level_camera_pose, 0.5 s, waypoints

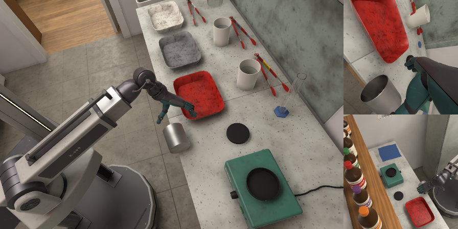R -91 777 442, -4 86 -52, 92 24 32, 93, tips 15 -26 115, 21 119 109, 4 120 113, -13 121 109, -29 115 87. Camera 903, -12 85 51, 99 14 0
R477694360496586448592524532093t500500500i500500500m500500500r500500500l500500500

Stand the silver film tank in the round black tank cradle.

R476705357495586448592524532093t500506503i500498501m500498501r500498501l500499500
